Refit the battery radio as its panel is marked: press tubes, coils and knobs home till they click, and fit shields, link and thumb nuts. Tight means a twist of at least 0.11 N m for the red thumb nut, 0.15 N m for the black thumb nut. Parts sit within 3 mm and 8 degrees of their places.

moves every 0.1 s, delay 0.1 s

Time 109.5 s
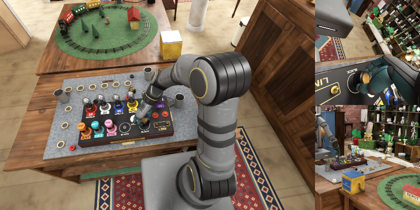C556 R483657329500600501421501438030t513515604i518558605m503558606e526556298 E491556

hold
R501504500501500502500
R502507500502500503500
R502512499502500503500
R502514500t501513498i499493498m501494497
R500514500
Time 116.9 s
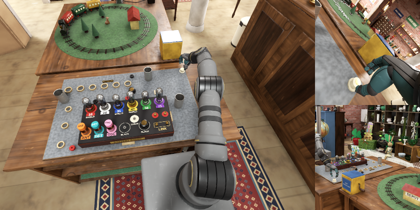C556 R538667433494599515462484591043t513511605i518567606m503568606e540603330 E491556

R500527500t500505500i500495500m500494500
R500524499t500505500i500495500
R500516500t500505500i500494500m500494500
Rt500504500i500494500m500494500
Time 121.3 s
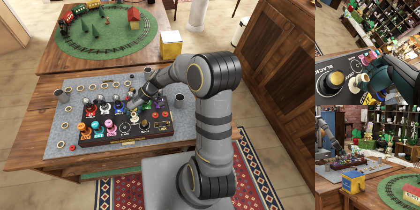C556 R470657338486599494409485462020t514520604i518553605m503554605e526561305 E491556

R502507501503500502500
R502511501
R501513501
R500514501
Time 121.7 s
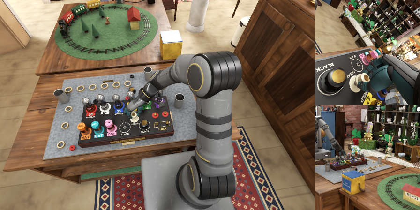C556 R470659338484599496409484461020t514521604i518554606m503554605e527562306 E491556

R500513501
R501509501
hold
R501503500
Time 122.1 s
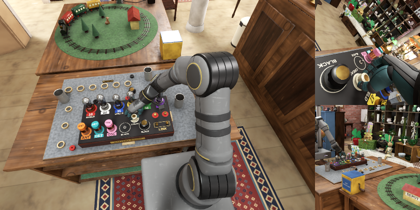C556 R470662338484599496409484461020t514521604i518554606m503554605e527563308 E491556

Rt500510498i500493498
Rt500511498m500496499
Rt500512497i500492497
R501502500t500506499i500496499m500498499
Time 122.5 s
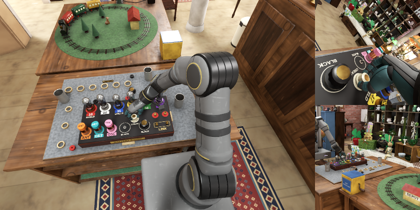C556 R470662338484599496409484461020t513521604i518554605m503555606e527563308 E491556

Rt500499500i499500500m501500500
R501501501i499501500m500501500
R501500501t500498500i500502500m500502500
Rt500497500i500502500m500502500
R501500500t500497500i500503500m500503500
R500490500t500495500i500505500m500505500
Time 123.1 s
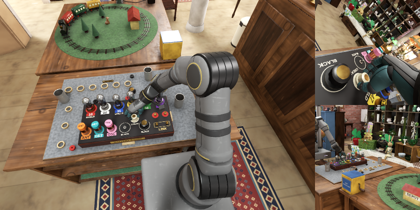C556 R470662338484599496409484461026t513518604i518557606m503558606e527563308 E491556

R500473501500502499500t500491500i500511500m500510500
R499456507500503498500t500489500i500512499m500512499
R497446515501505497500t500493500
R495446526501506497500t500497500i500504500
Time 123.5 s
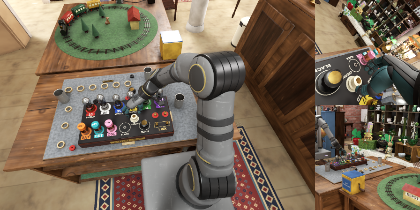C556 R470650340486599497408486464048t513508604i518569605m503569605e527558301 E491556

R493452539501506497500
R491463550500506496500m501500500
R490475558500506496500
R489487563500507496500
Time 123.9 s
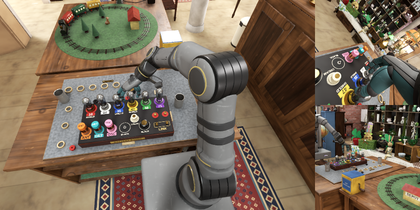C556 R467636354490600498405490470050t513508604i518570606m504571605e525559303 E491556

R489496565501507496500
R489506565501507496500
R489516564501507496500
R490529558501507497500
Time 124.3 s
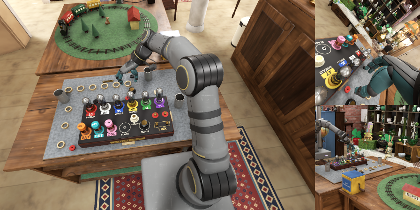C556 R464636376495600499403495477050t513508604i518570606m504571605e520572315 E491556

R491542549501506497500
R494554536501506497500
R496562522501505497500
R498562511501504498500
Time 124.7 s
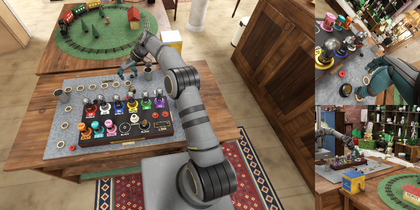C556 R461651389499600499401499484050t513508604i518570606m504571605e515591325 E491556

R499556504
R500541501
R501524500
R501511500
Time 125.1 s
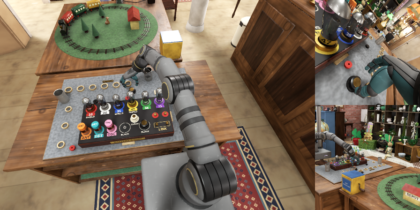C556 R461666390500600500401500486050t513508604i518570606m504571605e514599327 E491556

hold
hold
hold
R500511501
R500521502t500503500i500498500m500497500
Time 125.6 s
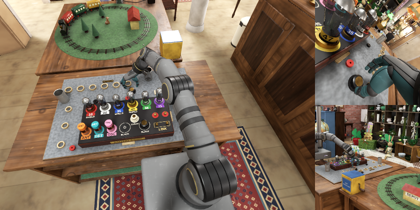C556 R461667390500600500401500486050t513508604i518570606m504571605e514599327 E491556

R500527502t500505500i500496500m500495500
R500524501t500505500i500496500
R500516500t500505500i500495500m500495500
Rt500504500i500495500m500495500
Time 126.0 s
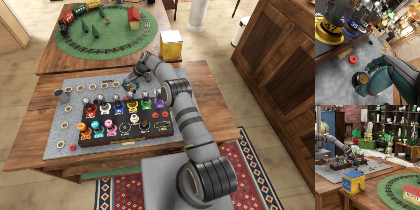C556 R461674390500600500401500486042t513512604i518567606m504566605e514605328 E491556

Rt500504500i500494500m500495500
Rt500504500i500494500m500495500
Rt500504500i500494500m500495500
Rt500499500i500494500m500501500
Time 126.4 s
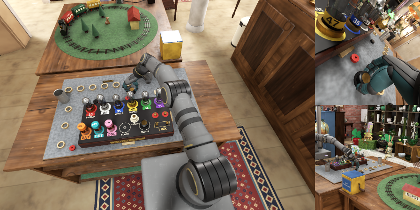C556 R461675390500600500401500486032t513516605i518560606m504561605e513606328 E491556

R501492500t500504499i500497499m499500500
R501476500t500510498i499495498m500498499
R501457501t501513498i499495498m500497499
R500441501t501509499i500495499
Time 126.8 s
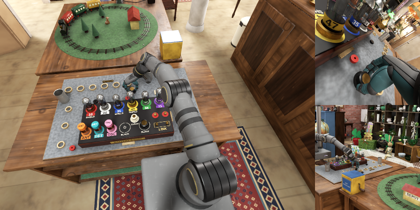C556 R461671390500600500401500486031t513516604i518559605m503561605e514602327 E491556

R500432498500498500500t501509499i500494499
R500429493500492500500
R501432482500487500500
R501439469500483499500t500510498m500497499e499459482
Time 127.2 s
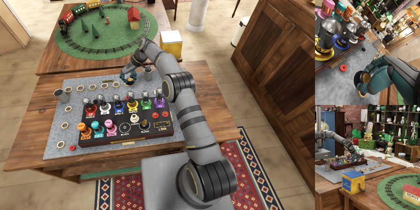C556 R460650390500600500402500481030t513517604i518559605m503561605e514592325 E491556

R501450454499482499500t501511498i499493498m500496499
R500464441499482500500t501512497i499492498
R500479432499482500500
R500491427499481500500
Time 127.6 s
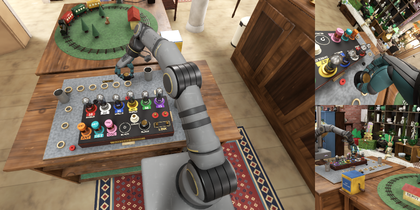C556 R460633375500600500407500463029t513517604i517558605m503560605e516574315 E491556

R500500425500481500500t501512498
R501507426500481500500
R501514427499481500500
R501523429499481499500
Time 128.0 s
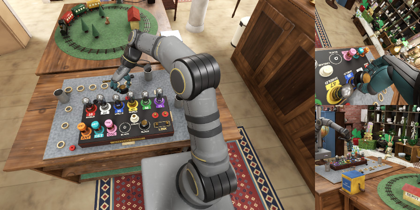C556 R460633351500600501417500444029t513517604i517558605m503560605e519561303 E491556

R500534436499481499500
R500546446499481499500
R500553461499483500500
R501553476500486500500
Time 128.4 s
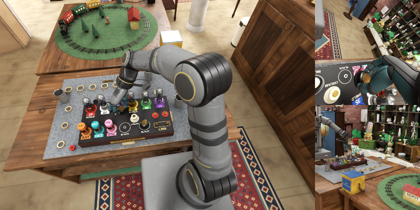C556 R460644331501600500431501428029t513517604i517558605m503560605e518559301 E491556

R501543488500490500500
R501526495
hold
hold
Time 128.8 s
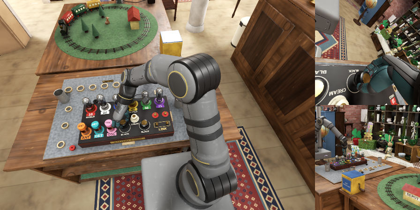C556 R460656326501600500439501421029t513517604i517558605m503560605e516563305 E491556

hold
hold
R501504500501500503500
R502507500502500505500
R502511500502500505500
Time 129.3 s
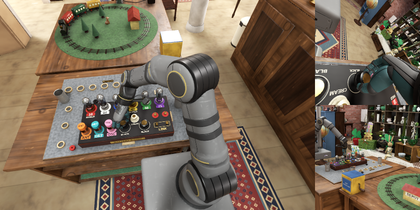C556 R460657326499600501439500420029t513517604i517558605m503560605e517563305 E491556

R502513500e499501501
R501514500
R500513500
hold
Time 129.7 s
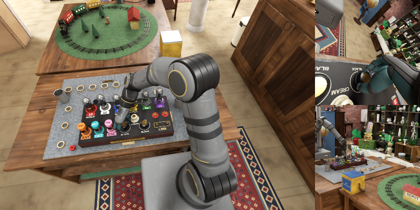C556 R460661326496600502439499420029t513517604i517558605m503560605e516564306 E491556

hold
hold
Rt500509498i500494499m500497499
R501501501t500503500i500498500m500499500
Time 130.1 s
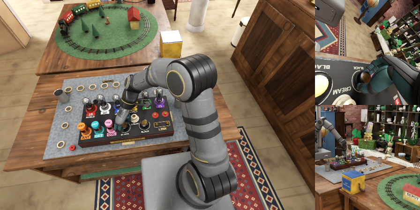C556 R460662326496600502439499420029t513517604i517558605m503560605e516564306 E491556

R501500501t500499500i500501500m500501500
Rt500499500i500501500m500501500
R501500500t500498500i500502500m500502500
R501496500t500510499i500493499m500497500
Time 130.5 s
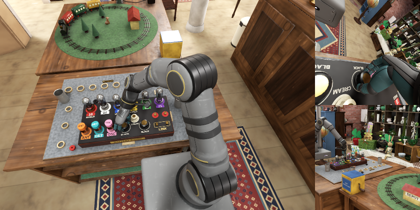C556 R460662326496600502439499420033t513515604i518560605m503562605e516564306 E491556

R502479501500504500500t503532490i499479493m501489497
R504461504500508500500t506547475i499468485m501483493
R512450512500514500500t507550469i499466482m501481492
R522450520499518499500i499465482m501480492
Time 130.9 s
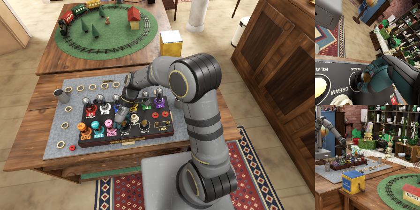C556 R461654327496600503435500424027t513520604i518558605m503560605e519559301 E491556

R532459530499520499500t507549469
R539469537498521499500
R543479542499521499500t508549468
R546485544499522499500
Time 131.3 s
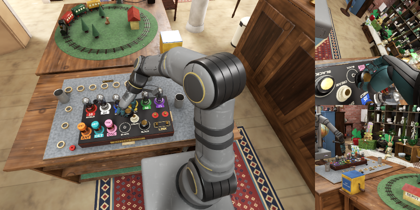C556 R471641336498600502420499440026t511520604i519557605m505560605e525555295 E491556

R547489545499522499500
R547491545499522499500
R547492545499521499500
R546494544499521499500
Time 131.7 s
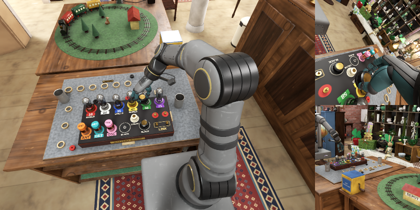C556 R486636351499600502408500462026t511520604i519557605m505561605e529555297 E491556

R541501539499520500500t511549468m499479491
R534510532499518500500
R522515521499512500500
R512516511
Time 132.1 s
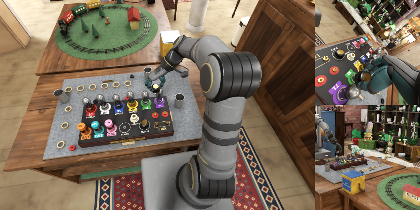C556 R499637363500600500402500483026t515520604i518557605m502559605e532558301 E491556

R504515504
R501516500t503548468m502483493
R501519499
R501523500
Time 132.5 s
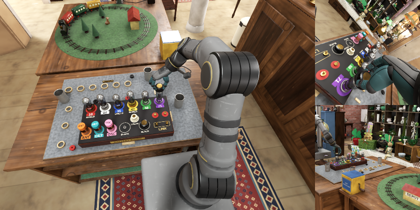C556 R500639365499600500401499486024t519521604i518557605m502558604e532558303 E491556

R501526499
R501528499
R500503503500500500500
hold
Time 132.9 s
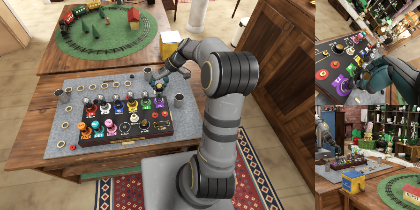C556 R500639366499600501401499486024t519521604i518557605m503558604e532559304 E491556

hold
R500503501
hold
Rt502547470i498466482
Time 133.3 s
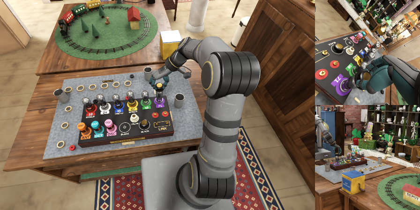C556 R500639365499600501401499486024t519521604i518557605m503558605e533558302 E491556

R500495500t501542476i498470486m501485494
R500485500t499537482i498474489m501488495
R500482500t498531488i499479493m501490497
Rt498524492i497483495m501492498
Rt500522493i496486495m500492497
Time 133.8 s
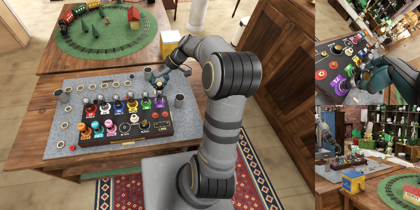C556 R500635365499600501401499486025t516520604i521557605m504560605e533557300 E491556

R500500500t502521494i497487496m500492497
Rt502520494i499487496m500493497
Rt502519495i499488497m500494498
Rt502518495i499489497 B499502500
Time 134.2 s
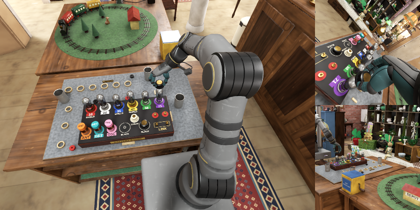C556 R500634365499600501401499486026t516519604i518557605m503559605e533557300 E491556

B494508500
Rm501495499 B486517500
Rt501517496i499489497 B478528499
B471537499
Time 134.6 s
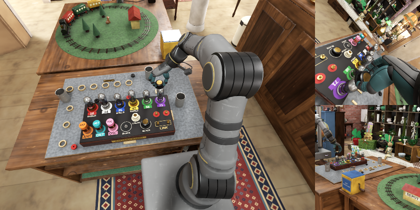C556 R500634365499600501401499486027t517519604i518558605m503559605e530557298 E491556

B465545499
Rt501517496 B462549499
B460552498
B460552498
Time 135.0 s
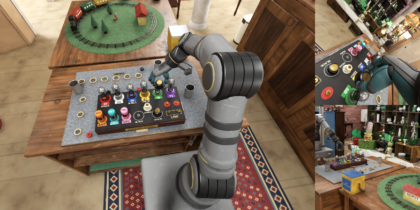C556 R500634365499600501401499486027t517519604i518558605m503559605e530557298 E491556

B461550499
B465545499
B470538499
B477529499
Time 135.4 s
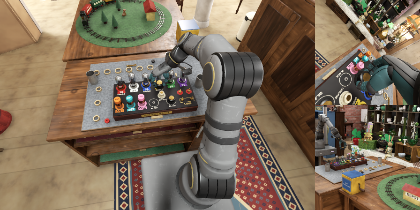C556 R500634365499600501401499486027t518519604i518558605m503559605e532557299 E491556

B485519500
B493509500
Rt502517495
hold
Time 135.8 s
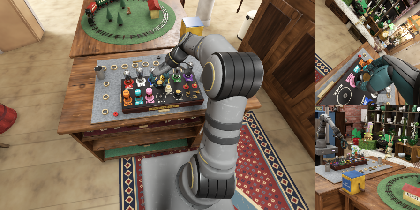C556 R500634365499600501401499486027t518519604i518558605m503559605e533557301 E491556

hold
hold
hold
hold
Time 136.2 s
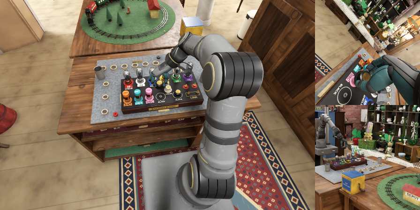C556 R500634365499600501401499486026t520519604i518558605m503559605e533557300 E491556

R501500504500506500500
R502500507500513500500
R503507511500520500500
R504517512500523500500
